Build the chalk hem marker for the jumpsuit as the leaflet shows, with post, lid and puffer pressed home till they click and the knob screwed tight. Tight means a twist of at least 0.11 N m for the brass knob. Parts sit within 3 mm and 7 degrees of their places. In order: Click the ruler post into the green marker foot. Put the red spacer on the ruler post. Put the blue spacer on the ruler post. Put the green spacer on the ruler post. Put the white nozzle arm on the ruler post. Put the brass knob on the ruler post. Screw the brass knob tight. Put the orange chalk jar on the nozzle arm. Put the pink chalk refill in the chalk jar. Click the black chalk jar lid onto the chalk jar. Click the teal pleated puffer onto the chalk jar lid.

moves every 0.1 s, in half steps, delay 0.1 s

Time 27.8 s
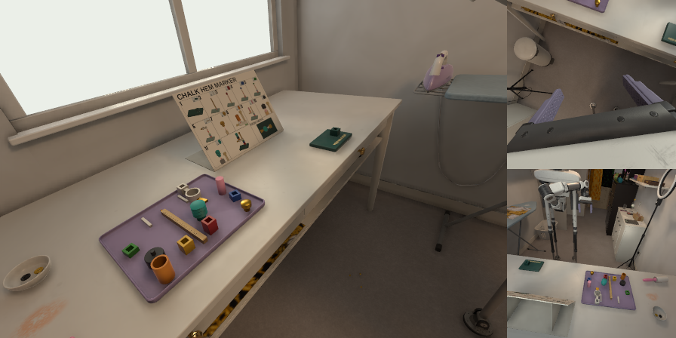C531 R586522330457589517516489598110e601481409

hold
B501502500
B505506500
B510511500
B516517500
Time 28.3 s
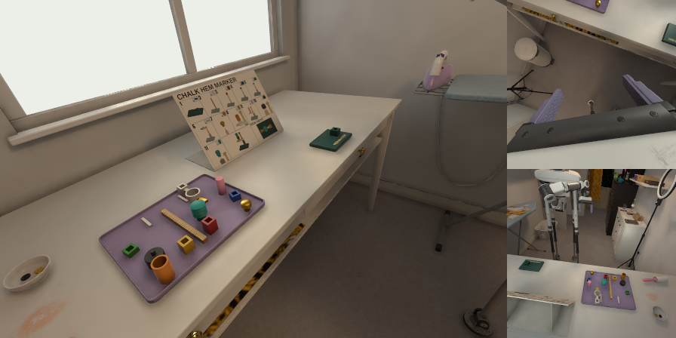C531 R585522329457589517516489598110e600481408

B521523500
B526528500
B529532500
B533536500
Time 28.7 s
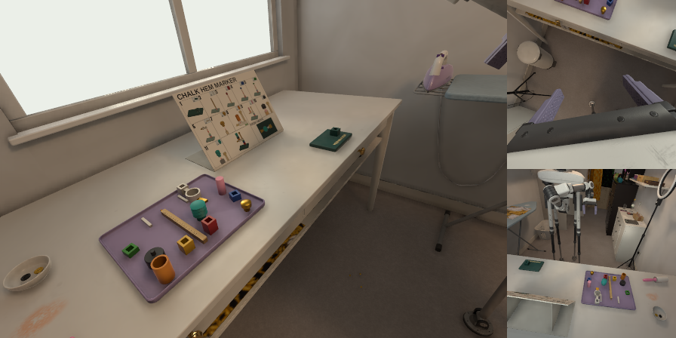C531 R572522325457589517516489598110e589481405

B535539500
B538541500
B539543501
B540544501
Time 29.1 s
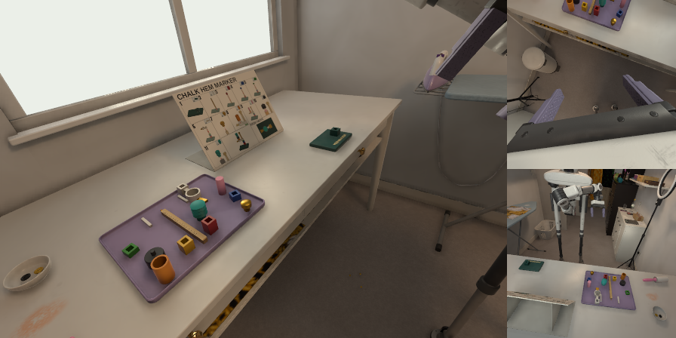C531 R550522318457589517516489598110e568481397

B539544500
B539542500
B538541500
B536539500
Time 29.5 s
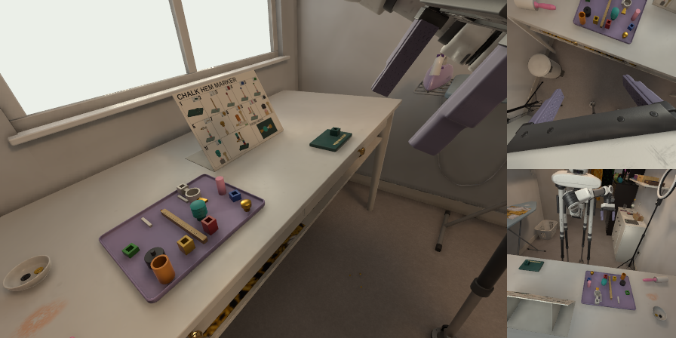C531 R527522309457589517516489598110e545481389

B532536500
B529532500
B525528500
B521523500
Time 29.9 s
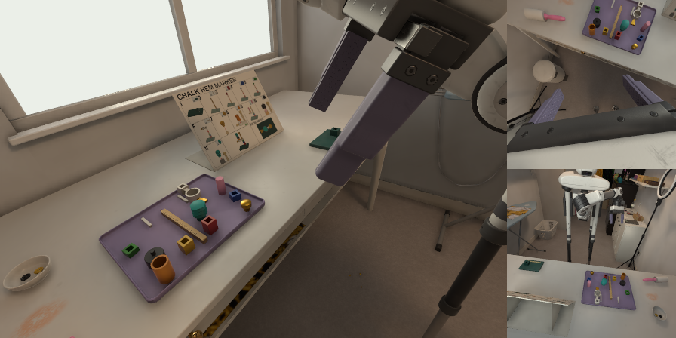C531 R508522303457589517516489598110e525481382

B516517500
B511512500
B506506500
hold
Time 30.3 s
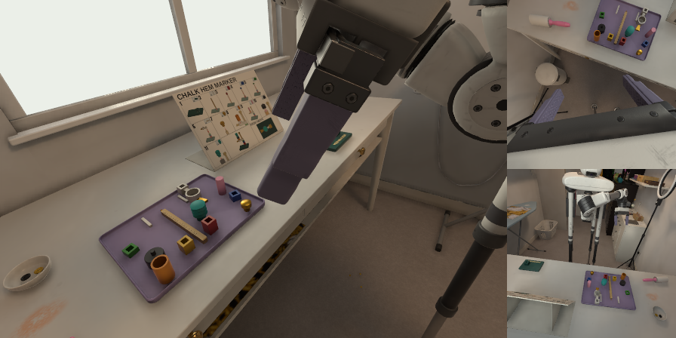C531 R500522300457589517516489598110e515481379

hold
hold
hold
R496502503500500500496
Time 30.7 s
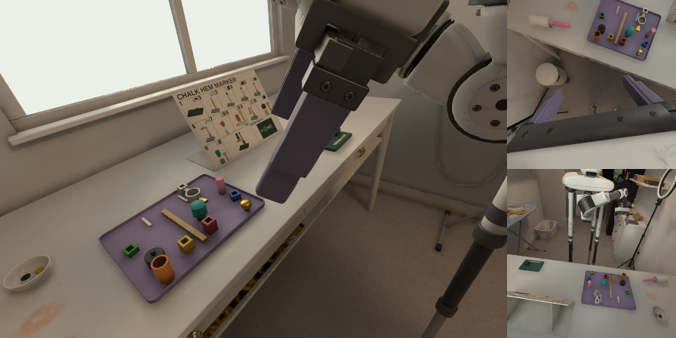C531 R500522300457589517516489598110e514481379

R484514518498502498500
R465528538495504495477
R444546559489508489500
R428556575484512484460e542564582
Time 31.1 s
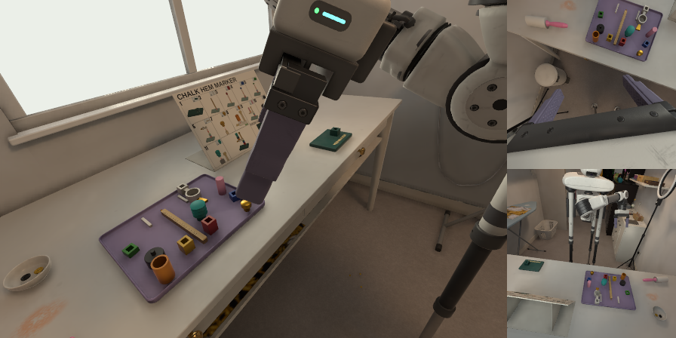C531 R495526305460590515517491598104e515485383

R420562584483514480470e552564581
R418562588481516477468
R418562586481518477500e540552550
R416564586483518478485e534534535
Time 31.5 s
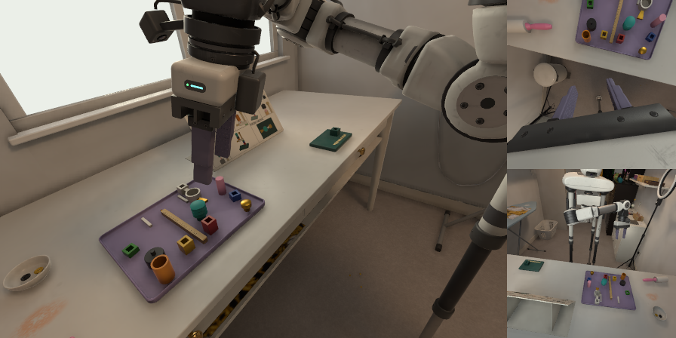C531 R478539322476597506527501596051e523500399

R418562586485518478500e519540525
R418564584483518476493e496556512
R418566584485518474500
R418568584485518474500
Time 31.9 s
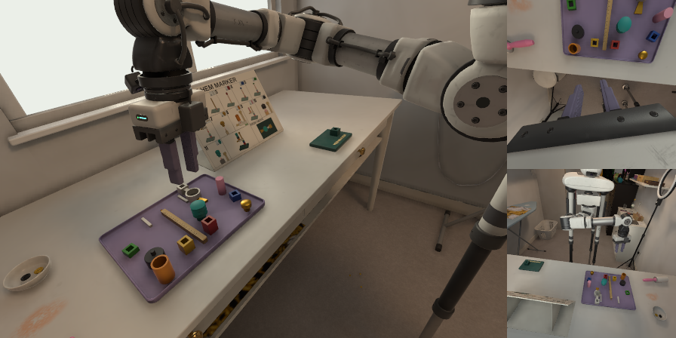C531 R461552340494600496541506591032e527510405

R418568584487518474500
R421568582487518474500
R421568582489516474500
R421566578491516475497
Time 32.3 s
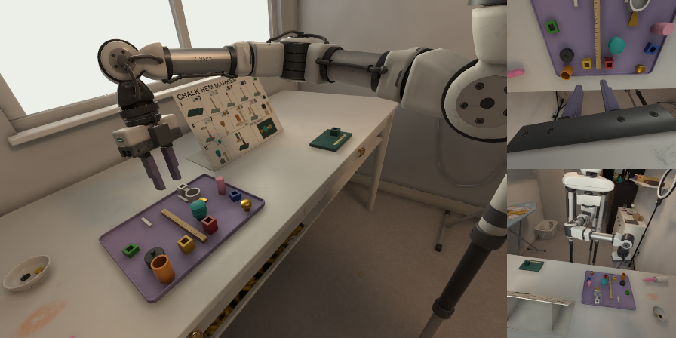C531 R444567358512598485553506584032e521519402

R431560568493514477497
R442554557494512481500
R454552544496510485497
R472552527497506490500
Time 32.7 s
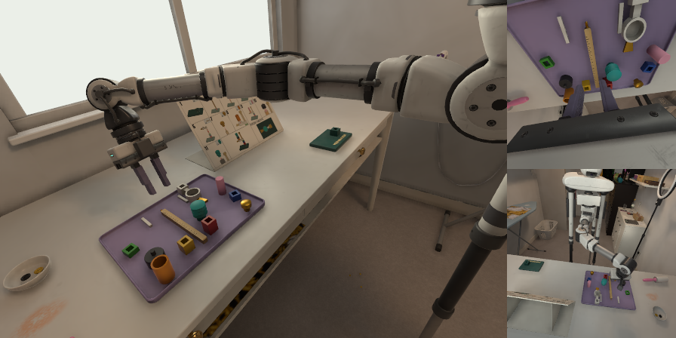C531 R431580372526594478562502579029e507526389

R487550508
R496530499500502498500
R498512498
hold
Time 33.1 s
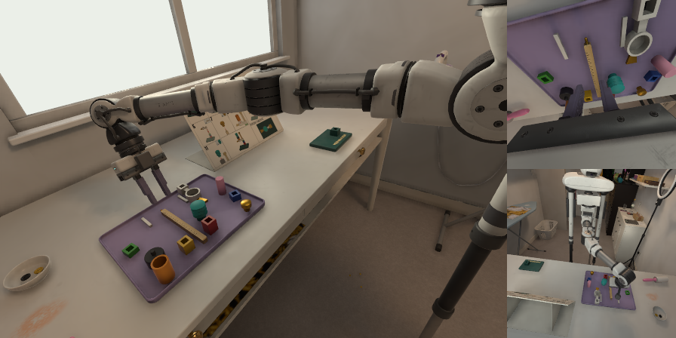C531 R429588374530592476564500577029e501530381

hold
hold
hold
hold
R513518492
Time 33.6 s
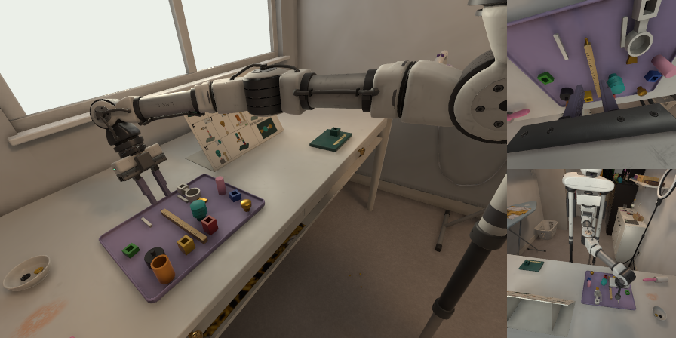C531 R429588374529592476564500577029e501530381

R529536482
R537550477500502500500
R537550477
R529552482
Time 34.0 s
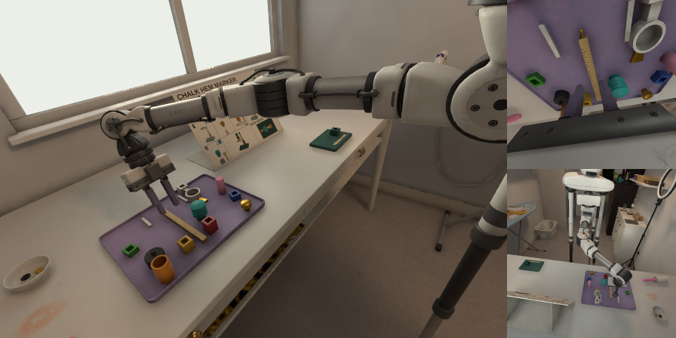C531 R434596370529593476564500577029e506534387

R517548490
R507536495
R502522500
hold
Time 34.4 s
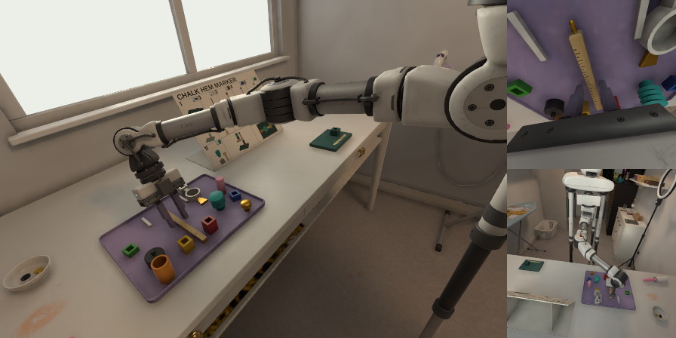C531 R438604368529593476564500577029e509539391

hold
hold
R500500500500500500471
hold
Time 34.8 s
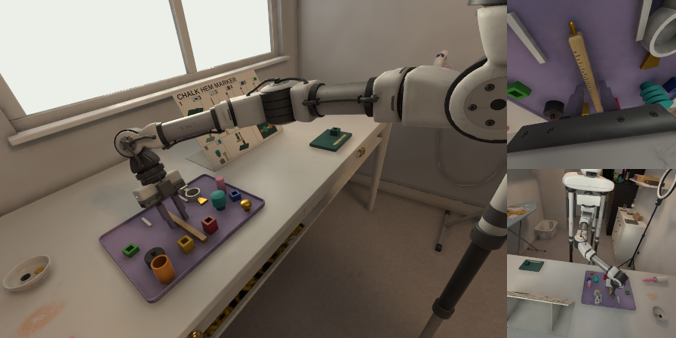C531 R438605368529593476564500577029e509540390

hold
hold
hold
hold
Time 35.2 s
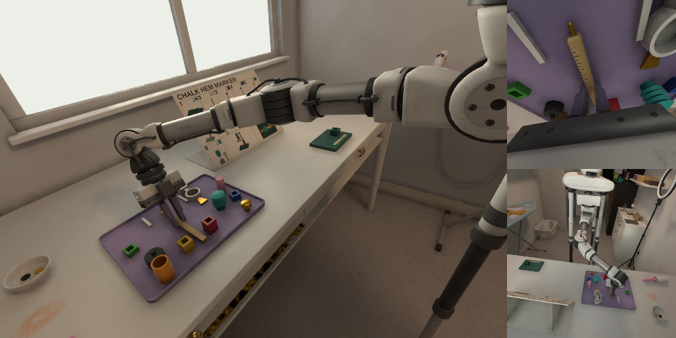C531 R438605368529593476564500577013e509540390

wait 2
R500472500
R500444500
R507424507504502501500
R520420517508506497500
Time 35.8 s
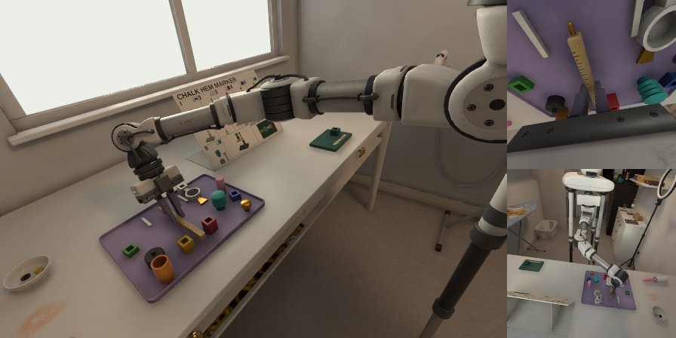C531 R438600368529593476564500576013e510537391

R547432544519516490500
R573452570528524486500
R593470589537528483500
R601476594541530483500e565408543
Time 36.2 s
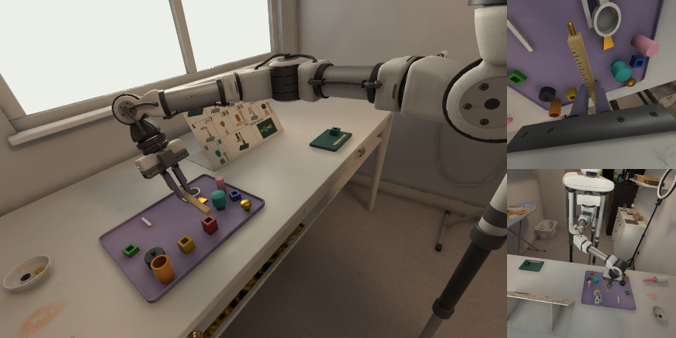C531 R447586377532594485572487569013e517528399

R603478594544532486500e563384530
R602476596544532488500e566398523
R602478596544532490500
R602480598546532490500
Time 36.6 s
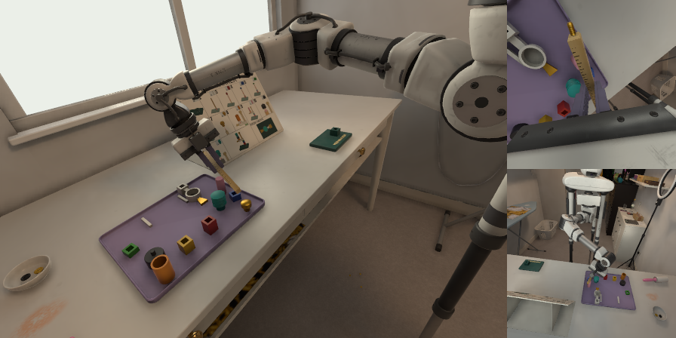C531 R467581396540592506582462543013e531508407

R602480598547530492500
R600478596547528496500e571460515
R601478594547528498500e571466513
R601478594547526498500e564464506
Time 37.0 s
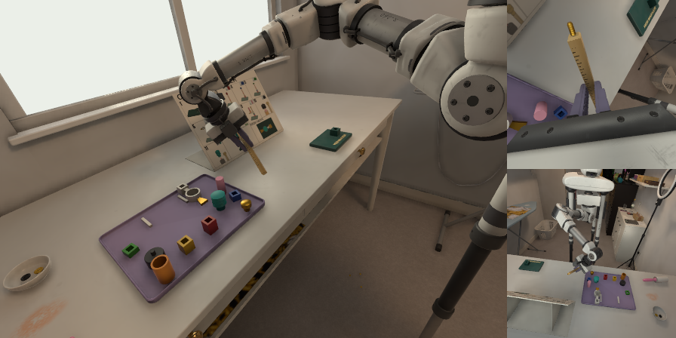C531 R489577416547584525586449509013e545498410

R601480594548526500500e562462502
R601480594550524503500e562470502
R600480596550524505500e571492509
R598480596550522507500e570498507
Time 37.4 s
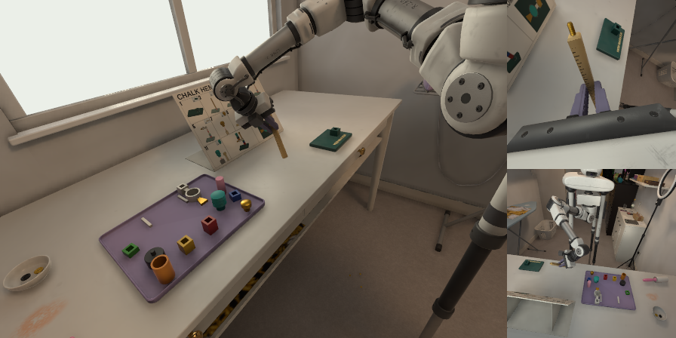C531 R510573436554572543584452475013e559491412

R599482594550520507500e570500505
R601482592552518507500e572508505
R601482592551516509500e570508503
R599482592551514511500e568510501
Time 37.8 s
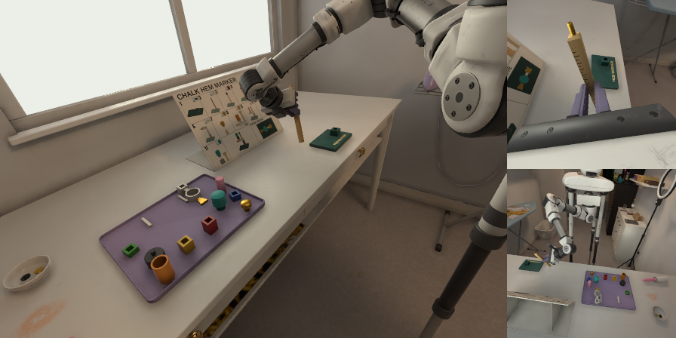C531 R531569456558557559581471448013e575491413

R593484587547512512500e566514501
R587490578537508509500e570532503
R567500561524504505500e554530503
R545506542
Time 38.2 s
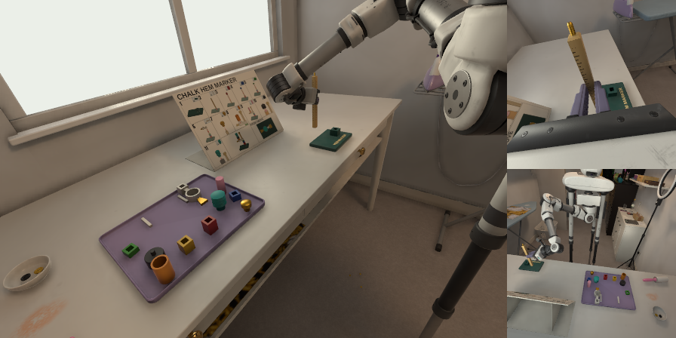C531 R551566474560540569577496436013e589495414

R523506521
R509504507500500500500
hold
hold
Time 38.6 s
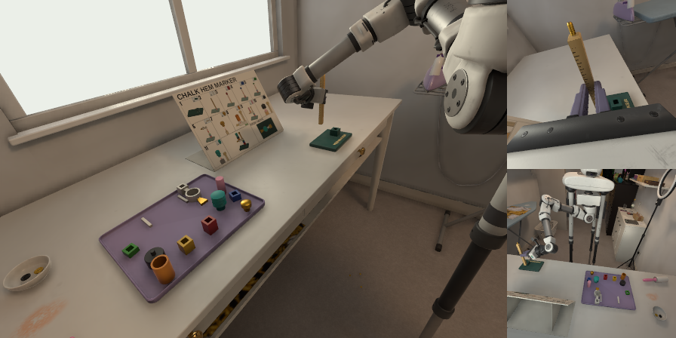C531 R557567480560538571576500435013e594497414

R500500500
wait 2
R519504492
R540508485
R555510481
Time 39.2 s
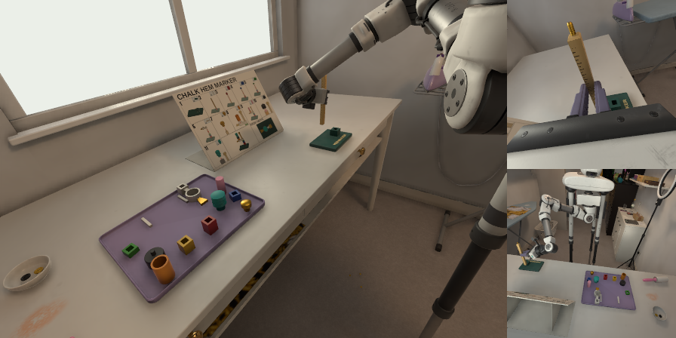C531 R560568479560538571576500435013e595497413

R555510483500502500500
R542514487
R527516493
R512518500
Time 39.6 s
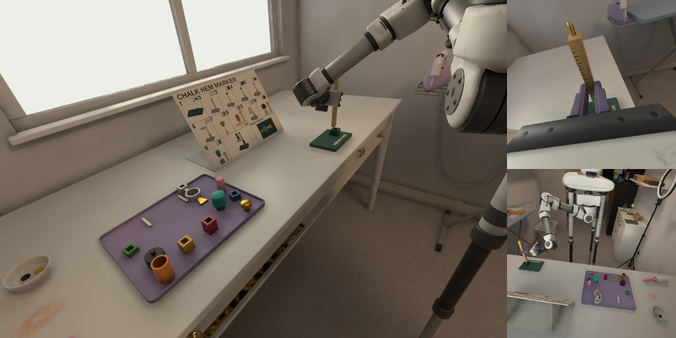C531 R569570476560538570576500435013e603495411

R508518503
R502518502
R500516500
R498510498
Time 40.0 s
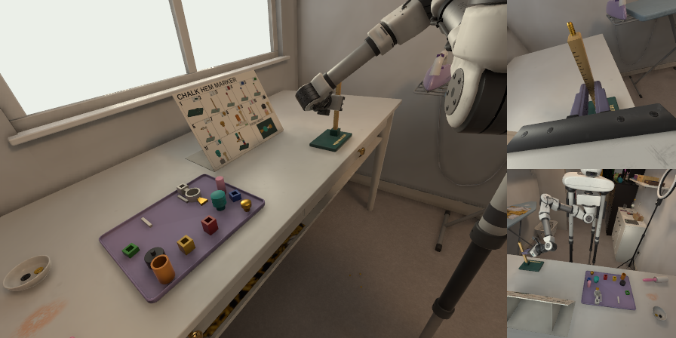C531 R571574476561538570576500435013e603498411

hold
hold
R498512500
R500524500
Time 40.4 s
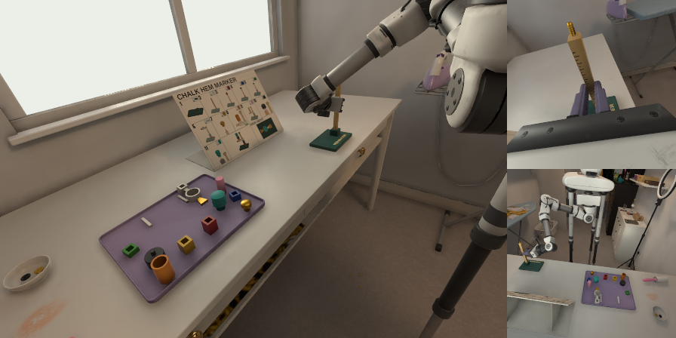C531 R571575476561537570576500435013e603499412

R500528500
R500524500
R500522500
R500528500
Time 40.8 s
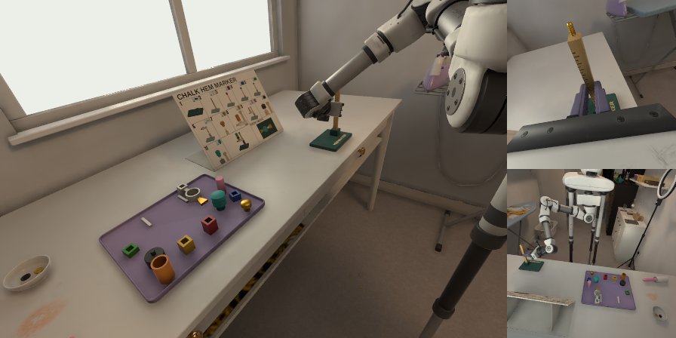C531 R570578476561536571576500435013e602502413

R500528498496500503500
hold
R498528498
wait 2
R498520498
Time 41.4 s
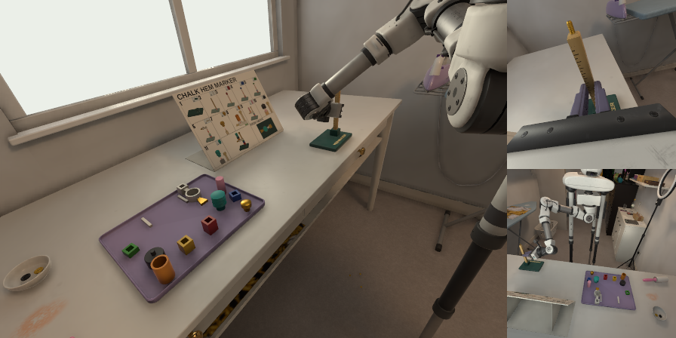C531 R571579476561535571576500434013e601503413

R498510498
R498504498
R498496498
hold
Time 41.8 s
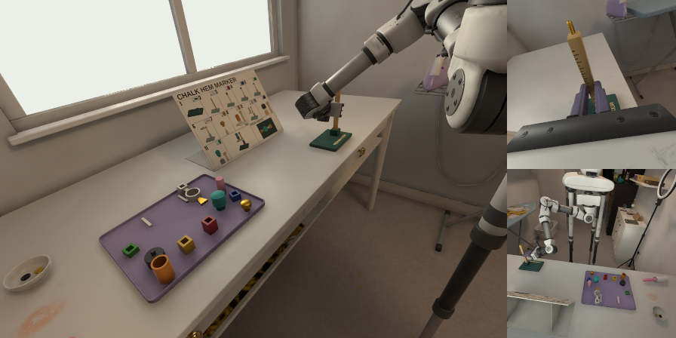C531 R571579476561536570576500435013e602502413

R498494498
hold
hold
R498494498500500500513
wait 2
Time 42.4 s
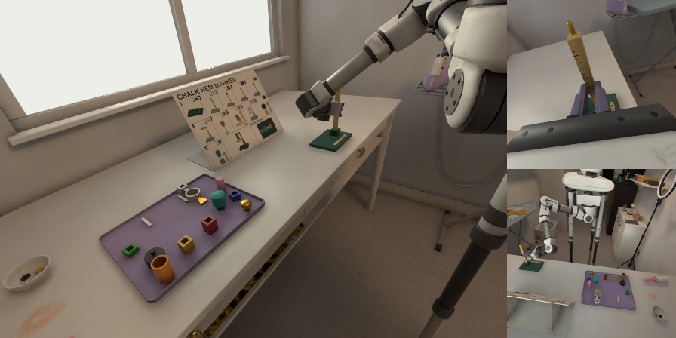C531 R571579476561538570576500435013e603501413

hold
hold
hold
R491498489
R476492471
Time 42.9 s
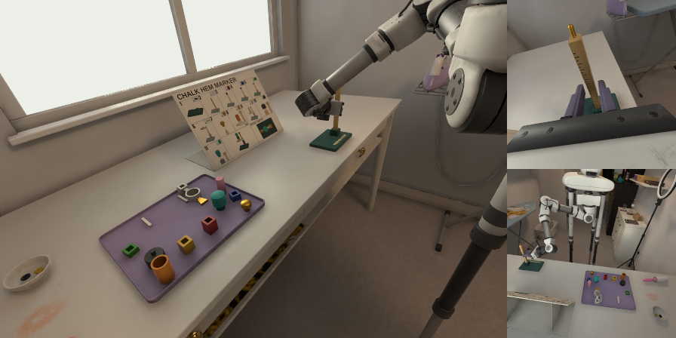C531 R570578476561538570576500435026e603501413

R458486452
R447484441496498501500
R435488429486492500504
R424496417476486499500e467484504
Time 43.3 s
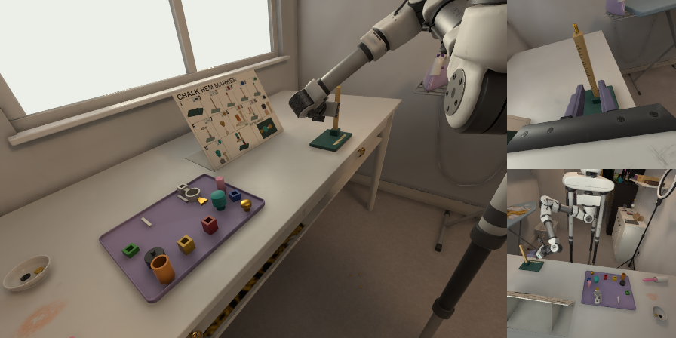C531 R563575467560539570576499435026e600500413

R415502408468480498507
R410504403462474499500
R406506401460470499510
R406506401460468499500
